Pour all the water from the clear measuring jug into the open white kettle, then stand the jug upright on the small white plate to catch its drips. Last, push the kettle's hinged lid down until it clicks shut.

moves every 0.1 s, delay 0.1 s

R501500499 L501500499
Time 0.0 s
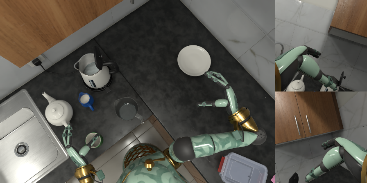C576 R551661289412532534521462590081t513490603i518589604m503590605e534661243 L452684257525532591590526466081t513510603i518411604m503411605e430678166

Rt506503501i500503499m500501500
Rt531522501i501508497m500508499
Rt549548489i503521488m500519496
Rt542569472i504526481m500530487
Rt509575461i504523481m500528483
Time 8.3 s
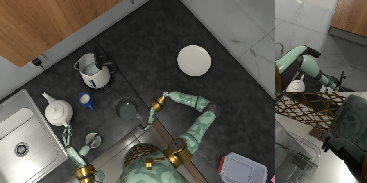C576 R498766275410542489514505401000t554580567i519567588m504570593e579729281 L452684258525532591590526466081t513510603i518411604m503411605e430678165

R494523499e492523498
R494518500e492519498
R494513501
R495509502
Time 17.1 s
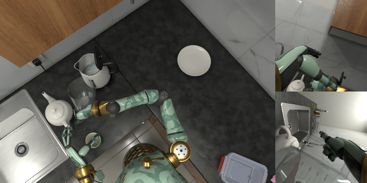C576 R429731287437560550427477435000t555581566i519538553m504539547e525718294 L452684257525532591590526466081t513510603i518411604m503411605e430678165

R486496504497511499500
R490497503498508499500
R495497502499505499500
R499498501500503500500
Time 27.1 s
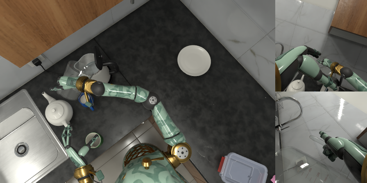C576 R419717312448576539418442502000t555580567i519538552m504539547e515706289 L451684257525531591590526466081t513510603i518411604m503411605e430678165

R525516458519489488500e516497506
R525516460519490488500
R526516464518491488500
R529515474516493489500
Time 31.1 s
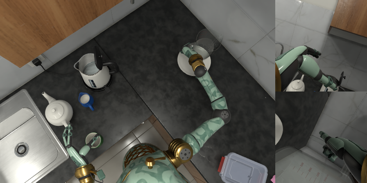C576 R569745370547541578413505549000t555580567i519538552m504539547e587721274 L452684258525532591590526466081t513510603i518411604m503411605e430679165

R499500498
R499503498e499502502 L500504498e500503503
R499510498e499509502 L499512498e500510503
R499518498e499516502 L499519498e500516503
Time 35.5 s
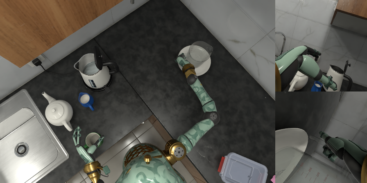C576 R568778371546542578413504549000t555580567i519538552m504539547e586748275 L452712258525532591590526466081t513510603i518411604m503411605e430706165

R500505498
R501498499
hold
R501499500
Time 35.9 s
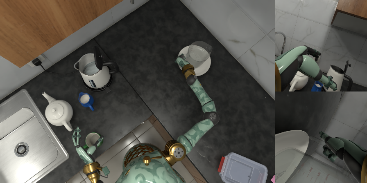C576 R568779370546542578413504549000t555580567i518537552m504539547e586748275 L452712257525531591590526466081t513510603i518411604m503411605e430706165

hold
hold
hold
Ri501501497m500501498
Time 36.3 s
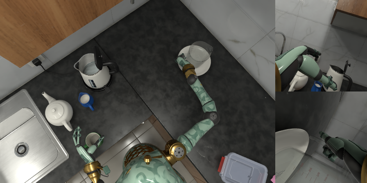C576 R568779371546542578413504549000t555580567i519537552m504539547e586748275 L452712258525532591590526466081t513510603i518411604m503411605e430706165

Ri500502513m500499514
Ri500518531m500511536
Ri500527531m500528543
Ri501526521
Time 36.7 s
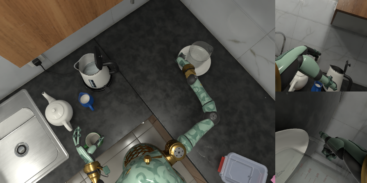C576 R568779371546542578413504549000t554580567i518539566m504537562e586748275 L452712258525532591590526466081t513510603i518411604m503411605e430706165

Ri501515508
Ri501508503m500512504
hold
R499499498
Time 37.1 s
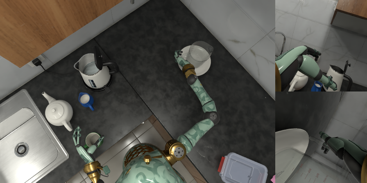C576 R568779371546542578413504549000t554580567i519565588m504566592e586748275 L452712258525532591590526466081t513510603i518411604m503411605e430706165

R497498499
R494495499
R491490498
R489484496
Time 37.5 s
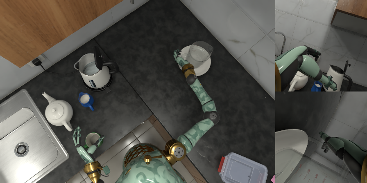C576 R567778371546542578413504549000t554580567i520567588m504570594e586748276 L452712258525532591590526466081t513510603i518411604m503411605e430706165

R488476495
R489471494
R491470494
R493474495
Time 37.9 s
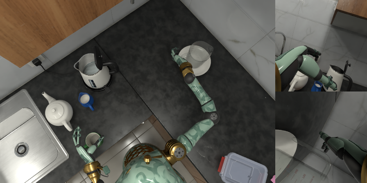C576 R562768370546542578413504549000t554580567i520567588m504570594e586747276 L452712258525532591590526466081t513510603i518411604m503411605e430706165

R495481496
R497489497
hold
hold
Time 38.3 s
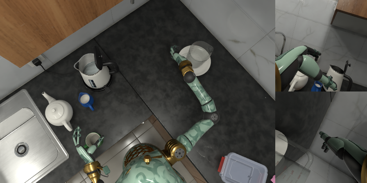C576 R560760368546542578413504549000t554580567i520567588m504570594e586746276 L452712258525532591590526466081t513510603i518411604m503411605e430706165

hold
hold
R495497497499499502500
R488494494497498503500
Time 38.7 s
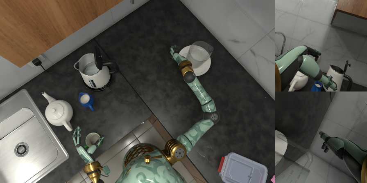C576 R560760368546542578413504549000t554580567i520567588m504570594e586746276 L452712258525532591590526466081t513510603i518411604m503411605e430706165

R479490491495495505500
R470487488493493508500
R463484485490491510500
R458482483488490512500
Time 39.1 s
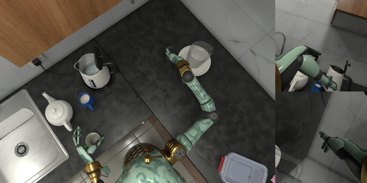C576 R551756365537551577410500543000t554580567i520567588m504570594e584744278 L452712258525532591590526466081t513510603i518411604m503411605e430706165

R456481483488489512500
R455481483488489512500
R455481483488489512500
R456482484489490512500
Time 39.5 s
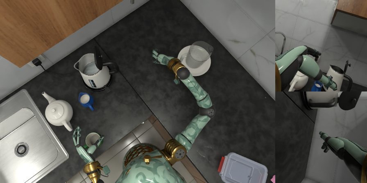C576 R531749358514570570405490529000t554580567i520567588m504570594e578739283 L452712258525532591590526466081t513510603i518411604m503411605e430706165

R456483484489490512500
R457484484489490511500
R458485485490490510500
R458486485491491510500e475494511
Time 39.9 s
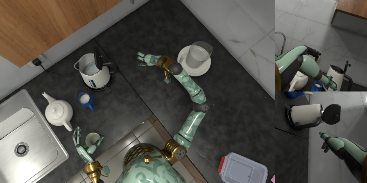C576 R511742351491581557404478517000t554580567i520567588m504570594e570732287 L452712258525532591590526466081t513510603i518411604m503411605e430706165

R458486485491491511500
R458487485490491511500
R458486486490491510500
R459487486491492509500
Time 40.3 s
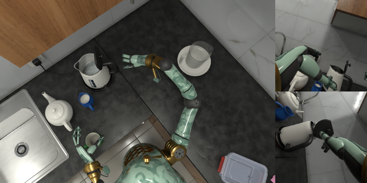C576 R491736345471586542407465509000t554580567i520567588m504570594e559729291 L452712258525532591590526466081t513510603i518411604m503411605e430706165

R461490487493493509500
R464492488494494507500
R468495490496496505500
R472499492498498503500
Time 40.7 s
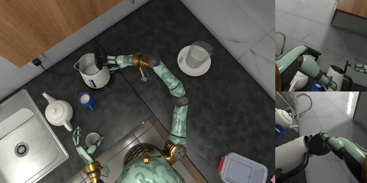C576 R473731340457586527411455503000t554580567i520567588m504570594e546727293 L452712258525532591590526466081t513510603i518411604m503411605e430706165

R475502494499500501500
R477504494499502500500
R477505494499503500500
R477506494498503499500
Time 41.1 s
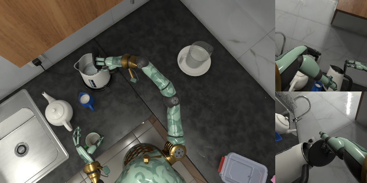C576 R461732338455586524412453504000t554580567i520567588m504570594e537726293 L452712258525532591590526466081t513510603i518411604m503411605e430706165

R477509494498504499500
R478512493498504499500
R481515493498504499500
R484516494498504499500
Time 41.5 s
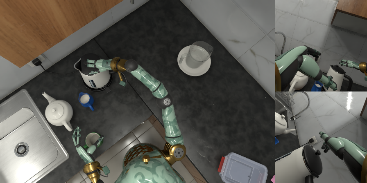C576 R450736336458588524412455511000t554580567i520567588m504570594e529726291 L452712258525532591590526466081t513510603i518411604m503411605e430706165

R488516495498504499500
R491515496498504499500
R494513496499503499500
R496511496e495508501
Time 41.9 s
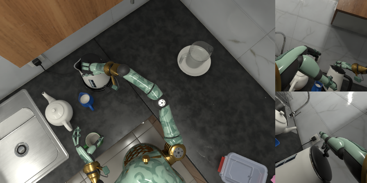C576 R444743335461589523412457518000t554580567i520567588m504570594e525727291 L452712257525532591590526466081t513510603i518411604m503411605e430706165

R499508497499501500500
R500505498499501500500
hold
Rm500501500
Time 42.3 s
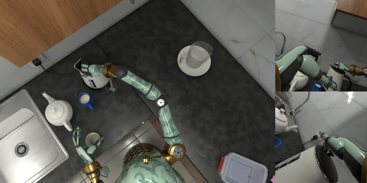C576 R442746334462590523412457520000t554580567i520567588m504570593e524729291 L452712257525532591590526466081t513510603i518411604m503411605e430706165

hold
hold
R503497495m501500500
R505493491
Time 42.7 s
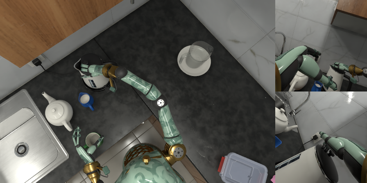C576 R442746334462590523412457520000t554580567i520567588m504571593e524729291 L452712257525532591590526466081t513510603i518411604m503411605e430706165

R509486484
R514480477
R517475472m499500500
R517472470
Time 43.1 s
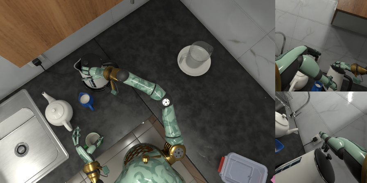C576 R446741328462590523412457520000t554580567i520567588m505571593e531724291 L452712258525532591590526466081t513510603i518411604m503411605e430706165

R515474472
R512478476e511490495
R509485483
R506491489
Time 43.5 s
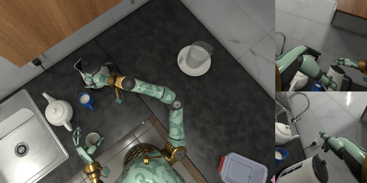C576 R452730316462589523412457520000t554580567i520567588m504571593e540716288 L452712257525531591590526466081t513510603i518411604m503411605e430706165

R503496494
R502499497
hold
hold
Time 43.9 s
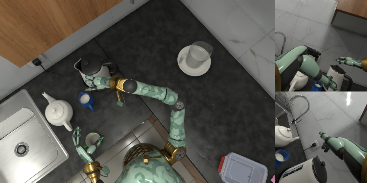C576 R453727314462590523412458520000t554580567i520567588m504571593e541715287 L452712258525532591590526466081t513510603i518411604m503411605e430706165

hold
hold
R501500499
R502500500
